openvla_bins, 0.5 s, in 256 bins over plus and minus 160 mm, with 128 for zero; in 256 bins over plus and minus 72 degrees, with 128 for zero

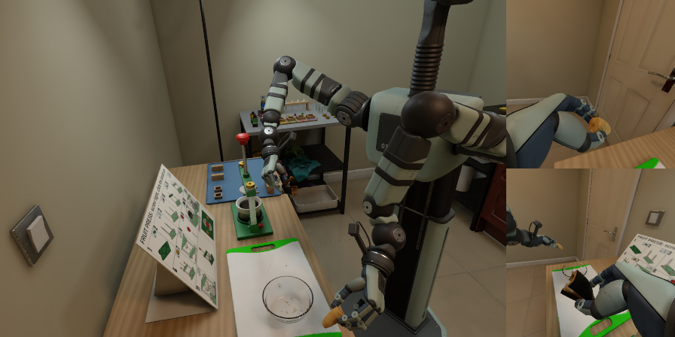R 98 62 911, 55 83 -10, -62 33 -71, 11, tips 13 23 105, 12 55 106, 6 38 53, -8 36 48. L 175 291 591, -80 59 13, -18 -44 88, 22, tips 13 -22 104, 20 -56 106, 5 -57 105, -8 -34 53. Base. Camera 1529, -7 -89 -45

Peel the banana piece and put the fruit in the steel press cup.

128 130 125 128 128 128 0 128 128 128 128 128 128 128 128 128 128 128 128 128 131 126 128 128 128 61 128 128 128 128 128 128 128 128 128 128 128 128 105 111 121
